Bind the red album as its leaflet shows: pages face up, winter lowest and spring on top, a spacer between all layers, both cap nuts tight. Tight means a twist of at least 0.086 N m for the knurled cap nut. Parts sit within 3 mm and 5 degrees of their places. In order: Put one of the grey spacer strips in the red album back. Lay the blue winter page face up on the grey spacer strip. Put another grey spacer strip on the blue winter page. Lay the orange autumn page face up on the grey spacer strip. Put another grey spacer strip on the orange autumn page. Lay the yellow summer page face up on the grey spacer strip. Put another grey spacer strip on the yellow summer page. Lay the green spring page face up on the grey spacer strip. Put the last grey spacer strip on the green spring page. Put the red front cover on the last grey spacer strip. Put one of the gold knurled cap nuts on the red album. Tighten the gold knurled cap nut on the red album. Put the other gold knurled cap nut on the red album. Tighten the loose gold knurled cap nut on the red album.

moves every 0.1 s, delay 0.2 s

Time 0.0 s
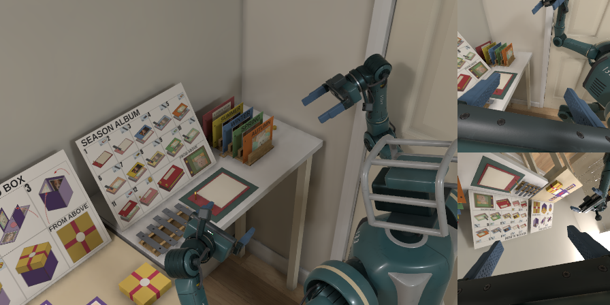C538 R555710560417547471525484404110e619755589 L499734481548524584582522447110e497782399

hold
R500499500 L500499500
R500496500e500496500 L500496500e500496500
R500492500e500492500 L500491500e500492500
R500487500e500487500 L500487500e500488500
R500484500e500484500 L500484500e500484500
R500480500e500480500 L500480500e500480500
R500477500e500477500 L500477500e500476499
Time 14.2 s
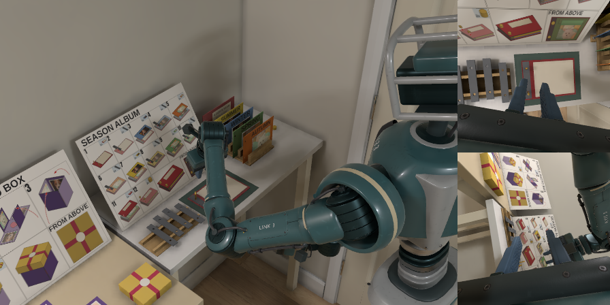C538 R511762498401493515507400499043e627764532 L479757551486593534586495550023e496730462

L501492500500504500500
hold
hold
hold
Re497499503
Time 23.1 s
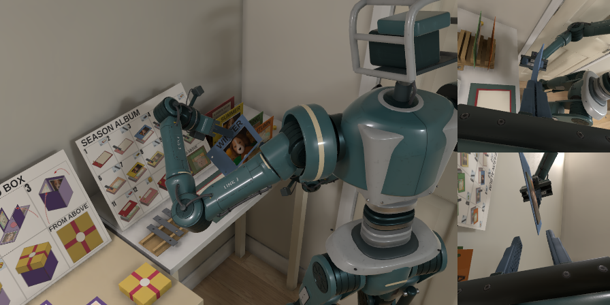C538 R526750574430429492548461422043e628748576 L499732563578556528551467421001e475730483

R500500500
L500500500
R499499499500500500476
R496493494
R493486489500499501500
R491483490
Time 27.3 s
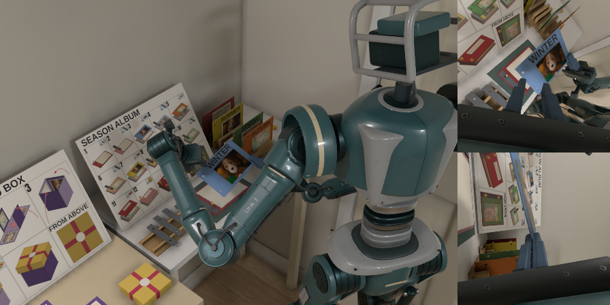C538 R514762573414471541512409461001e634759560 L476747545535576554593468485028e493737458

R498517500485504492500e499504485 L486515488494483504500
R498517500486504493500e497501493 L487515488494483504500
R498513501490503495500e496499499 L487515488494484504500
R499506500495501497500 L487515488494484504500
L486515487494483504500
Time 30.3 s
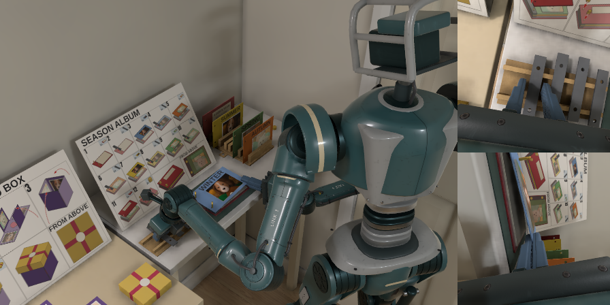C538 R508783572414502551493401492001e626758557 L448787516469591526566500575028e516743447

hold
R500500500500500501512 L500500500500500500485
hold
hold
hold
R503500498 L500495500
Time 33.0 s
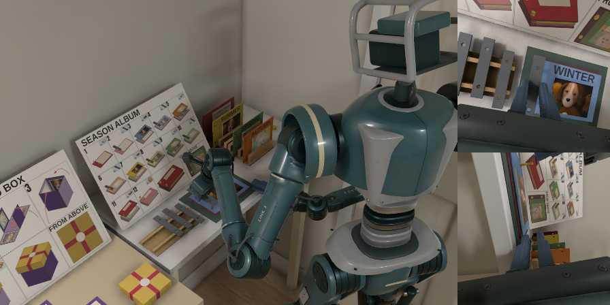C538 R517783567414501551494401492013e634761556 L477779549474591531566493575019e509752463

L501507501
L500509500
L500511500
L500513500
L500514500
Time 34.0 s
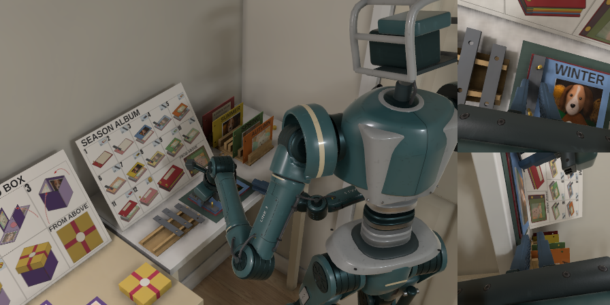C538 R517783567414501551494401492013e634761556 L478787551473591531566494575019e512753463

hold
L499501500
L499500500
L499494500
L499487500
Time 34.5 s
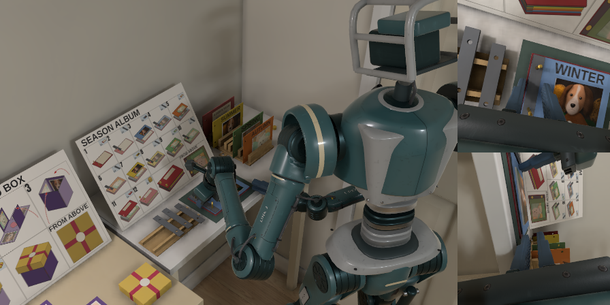C538 R517783567414501551494401492013e634761556 L478788551473591532566493575028e512753463

L500478500
L502471502500501501494
L508470510500507501500
L514473518500513501500
L517477522500517501500
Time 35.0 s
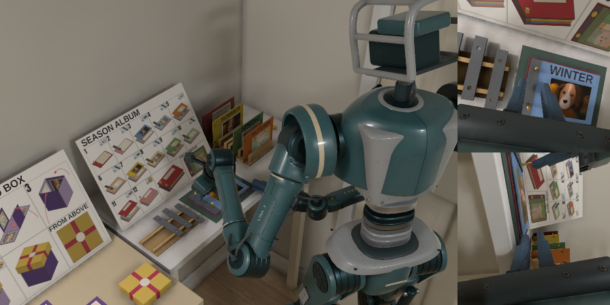C538 R517783567414501551494401492013e634761556 L478779551473591532566494575022e509753465

L518479523500518501500e469487516
L519481523500518500500e468485518
L519481523500517500500
L519481523500517501500
L519481523500518501500
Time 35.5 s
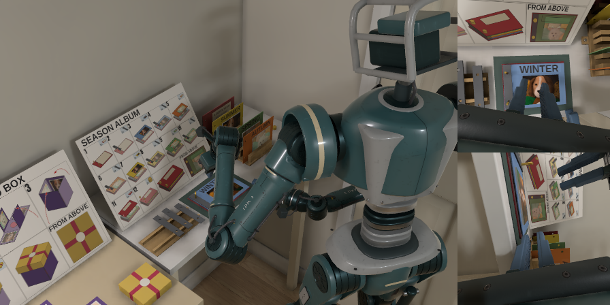C538 R517783567414501551494401492013e634761556 L486767561481591538584495555022e494748474

L519483523500518500500
L518485524500518500500
L518487524500518501500
L518488524501517501500
L518490523501517500500e498499529
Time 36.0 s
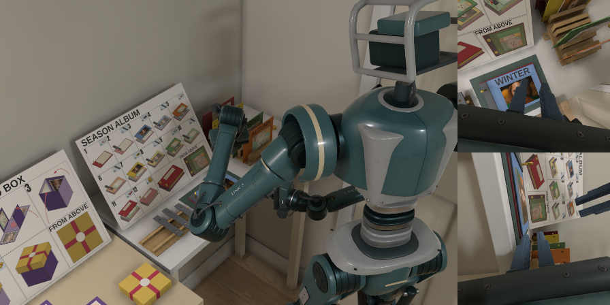C538 R517783567414501551494401492013e634761556 L497757575495591542598496521022e485744489

L518491524500518500500
L517493524500518501500
L517495524501518501500
L517496524501517500500
L517497524500517500500
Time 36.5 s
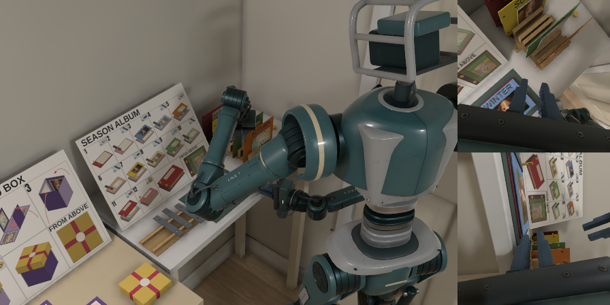C538 R517783567414501551494401492013e634761556 L507752589507591542599498487022e482742506

L517498524500517501500
L517499524501517501500
L516499524501518500500
L516498523500518500500
L514498521500515501500
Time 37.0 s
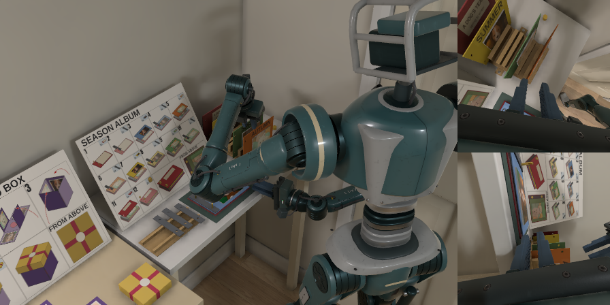C538 R517783567414501551494401492013e634761556 L516750602519591538590499456022e484740521

L512499517501512501500e509498519
L507500509501507500500
L502500503
hold
hold
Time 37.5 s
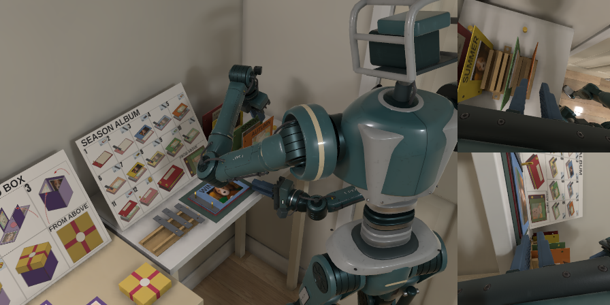C538 R517783567414501551494401492013e634761556 L523750611528591532576500435022e488738532

L502506504500500500500
L504513508
L506519512
L506522513
L504521509500500501500
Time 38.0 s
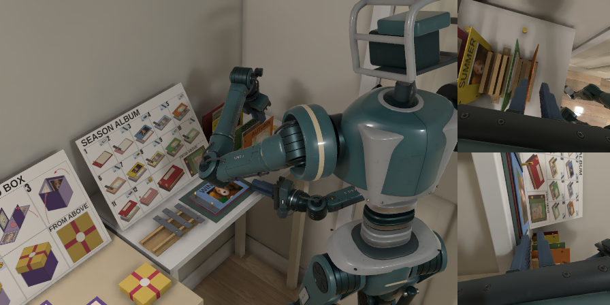C538 R517783567414501551494401492013e634761556 L524754614528591532576500435022e489738533

L502518505
L501516502
L501514501
L500509500
hold
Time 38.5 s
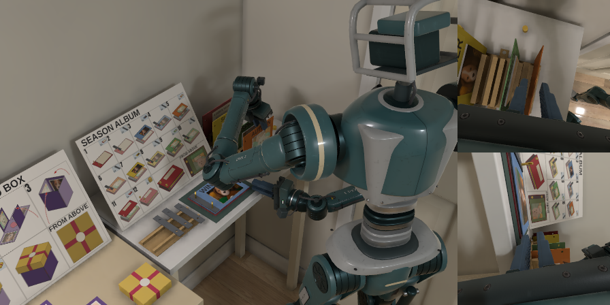C538 R517783567414501551494401492013e634761556 L526764617527591532575500434022e492741533

hold
L500499500501500500478
hold
hold
hold
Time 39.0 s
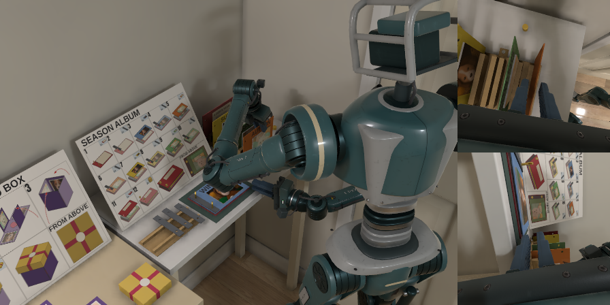C538 R517783567414501551494401492013e634761556 L526765617527591532575501434015e492742532

hold
hold
R500498500501500500500 L500498500
R501488501504499501500 L500490500
R502477502507498504500 L500480500e501495507
R503471504511497507500 L500472500e500492511
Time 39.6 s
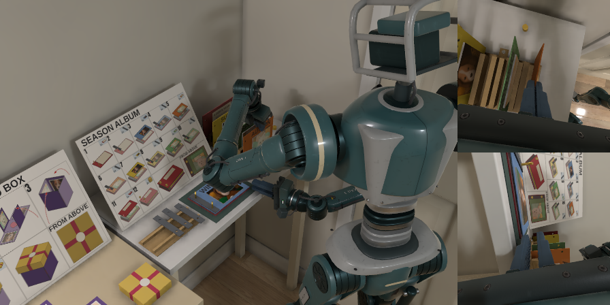C538 R517783567414501551494401491013e634761556 L526765617527591532575501434001e492742532

R503470504514496508500 L500466498500501499500e497489512
R503475505516496509500 L496462491500501497500e493489505
R504480504516496509529 L491462481500502494500e485488494
R504484503516496509500 L486473469501504491500e479494476
R504485503516496509500 L481485460502504488500
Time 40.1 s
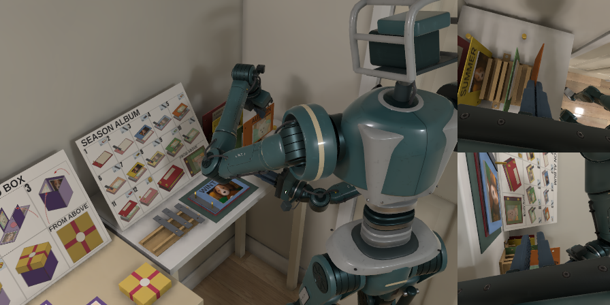C538 R519769569412480544506405470013e636758564 L526749616529590532575499434001e491737536

R504484503516496510500 L479492455501504486500
R505485503517496510500 L479492455501505485500
R505485503516496509500 L479492455502505485500e482495447
R505486504516496509500 L479492455502505486500e485492446
R505486503516496509500 L479491455501505486500e494496452
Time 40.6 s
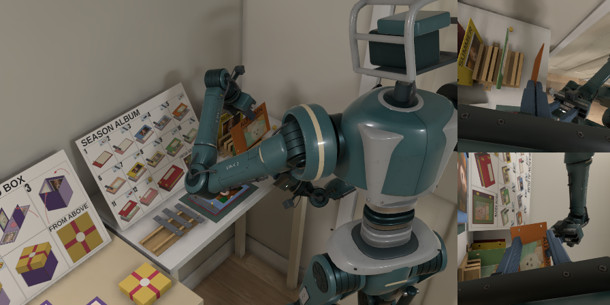C538 R521760570416454527525421444042e634753571 L516740595550580532569485429001e480737516

R505486503516496509500 L479491455501505485500e501500457
R505486502516496509500 L479492456501505486500e500495457
R505487502516497509500 L481493460501505487500e499491461
R505488502515497509500 L485494469501504490500e499490470
R505489502513497508500 L489496478501503493500e501495482
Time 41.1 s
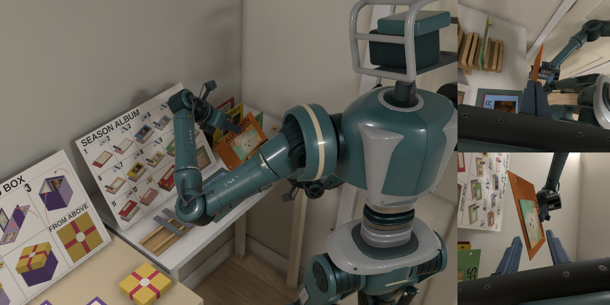C538 R524753572424435504542447426042e628747577 L504735571572563529556471423001e477735490

R503493501508498505500 L494498488
R501498500
hold
hold
R497493496499500500476
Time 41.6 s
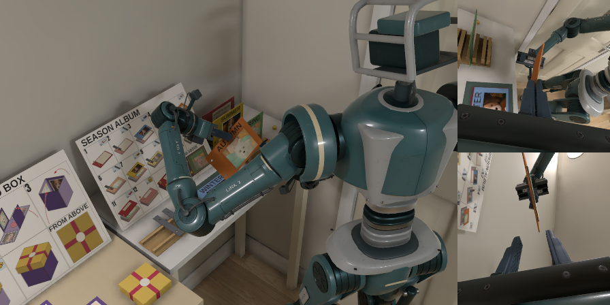C538 R526749573432428488550466420042e624744578 L499733561580554527550467420001e477732481

R494486493499499500500
R491484493
R489485495
R488486496
R490489498
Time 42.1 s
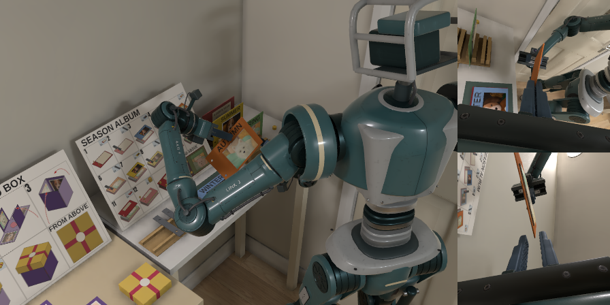C538 R523743570432428488551466421018e624743579 L499733561580554527550466420001e477732481

R494494499
hold
hold
R500500500500500500482
hold
hold
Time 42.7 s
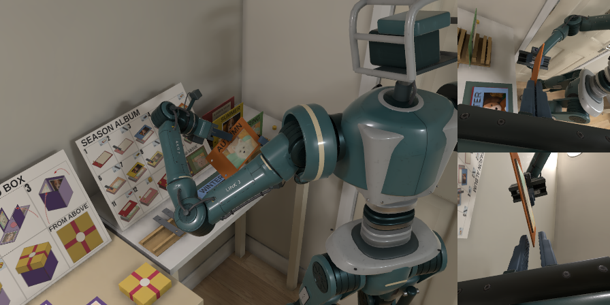C538 R520739569432428488551466421018e622741580 L499733561580554527550466420001e477732481

hold
hold
hold
L500500500500500499527
hold
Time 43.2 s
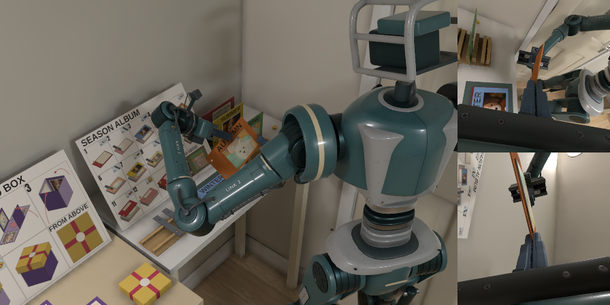C538 R520739569432428488551466421001e622741580 L499733561580554527550466420001e477732481

L500500500500500500500
hold
hold
hold
L498499500
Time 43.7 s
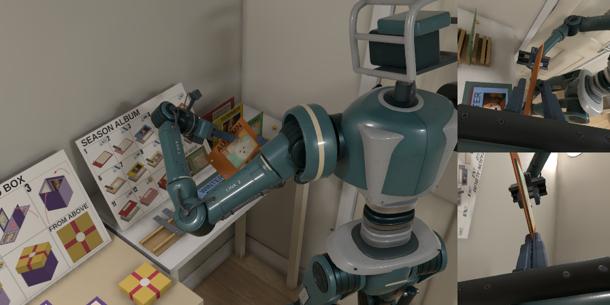C538 R520739569432428488551466421001e622741580 L499733561580554527550466420028e477732481

L491494497e494489496
R500501500499500499500 L484490494499499500500e491482492
R498506501494501497500 L481494492498494501500e496488489
R496511503489503494500 L481501491497490503500
R495515503486504492500 L484509492495486504500
R495516504485504492500 L488514493494484504500
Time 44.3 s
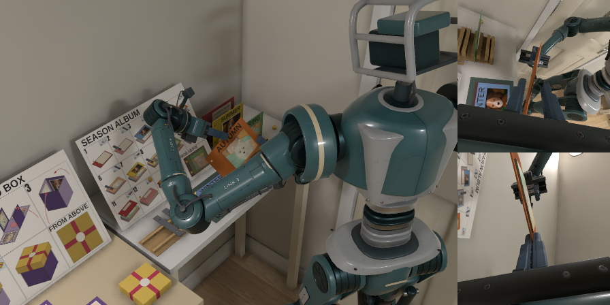C538 R519741570430429491549462422001e623742579 L493730559579555529553465423028e475727478

R495517504485504491500 L490515493494484504500
R495517503485504491500 L489515492494484504500
R496517504484504491500 L489515492494484504500
R496517503484504491500e506508492 L489515492495484504500
R496517503485504492500e505508491 L489515492495483504500
